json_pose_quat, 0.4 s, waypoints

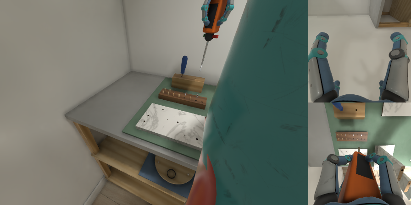R 213 -581 373, 1 -1 -100, -82 58 -1, 38, tips 0 -28 121, 26 0 122, 0 23 122, -26 0 122. L 476 309 184, 55 -84 0, -58 -38 -72, 126, tips 0 86 115, 86 0 115, 0 -86 115, -86 0 115. Base. Head -57 37. Camera 123 -73 388, 43 -67 -60, -84 -54 0
{"right": {"position": [0.213, -0.581, 0.373], "rotation": [0.002, -0.461, 0.888, -0.004], "gripper": 0.038, "thumb": [0.000, -0.028, 0.121], "index": [0.026, 0.000, 0.122], "middle": [0.000, 0.023, 0.122], "ring": [-0.026, 0.000, 0.122]}, "left": {"position": [0.476, 0.309, 0.184], "rotation": [0.067, 0.444, -0.552, 0.703], "gripper": 0.126, "thumb": [0.000, 0.086, 0.115], "index": [0.086, 0.000, 0.115], "middle": [0.000, -0.086, 0.115], "ring": [-0.086, 0.000, 0.115]}, "base": [0.000, 0.000, 0.000], "head": [-0.998, 0.641]}

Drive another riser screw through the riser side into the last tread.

{"right": {"position": [0.239, -0.549, 0.463], "rotation": [0.006, -0.461, 0.887, 0.001], "gripper": 0.023, "thumb": [0.000, 0.008, 0.097], "index": [-0.021, 0.001, 0.077], "middle": [0.000, -0.022, 0.078], "ring": [0.022, 0.001, 0.079]}}
